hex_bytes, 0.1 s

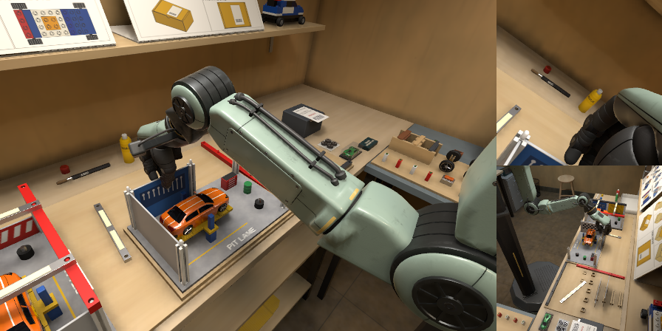R -152 367 463, -4 100 8, -65 -8 76, 14, tips 19 39 148, 31 71 150, 8 73 150, -14 49 75. Base. Camera 1292, 5 57 82, 100 -8 0

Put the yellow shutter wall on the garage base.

7FE8087A7800800800DB78047F080180081E7FF8008117F9800800800800800800
